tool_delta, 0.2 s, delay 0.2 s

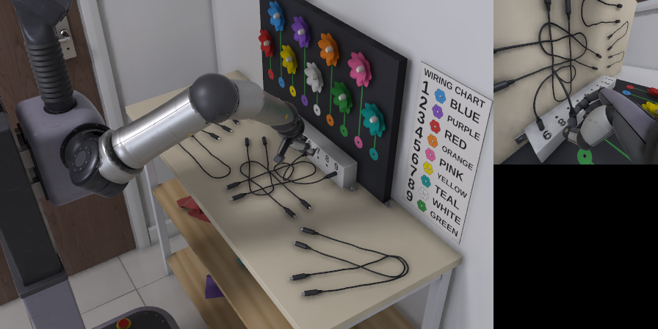R 109 914 1203, 69 72 6, -46 37 81, 2, tips 15 27 90, 15 47 92, 5 37 53, -9 37 47. Base. Camera 1013, -3 62 79, 100 6 0

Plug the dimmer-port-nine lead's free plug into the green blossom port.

R485503514500500499498t501507496i501493496m500500500r500499500 B500500500
